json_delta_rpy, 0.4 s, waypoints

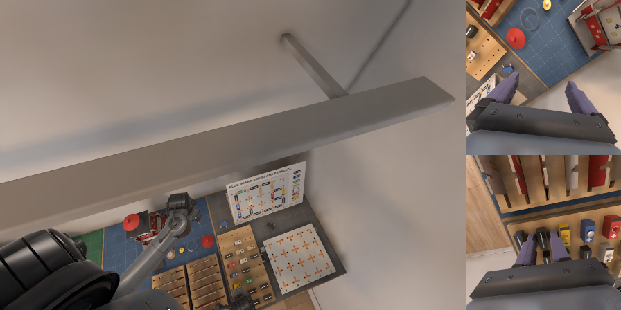R 80 -88 38, 0 0 -100, 64 77 0, 30. L 240 280 188, 0 0 -100, 0 100 0, 94. Base. Camera 216 35 1020, 42 26 -87, 54 -84 0

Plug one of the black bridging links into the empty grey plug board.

{"right": {"position": {"x": 0.0, "y": 0.4, "z": -3.3}, "grip": 0.00}, "left": {"position": {"x": -0.1, "y": -0.1, "z": 0.0}}, "base": {"forward": -0.1, "left": 0.0, "turn_left": 0.0}}
